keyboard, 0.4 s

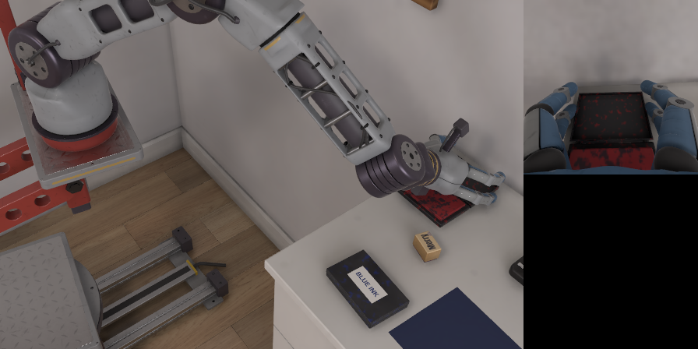R 367 734 735, 71 50 49, 57 0 -82, 91, tips 18 -56 148, 18 51 148, -18 61 147, -18 -62 147. Base. Camera 762, 0 71 70, 100 0 0

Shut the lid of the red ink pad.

> a2 r19 s1 k6 j8 z14
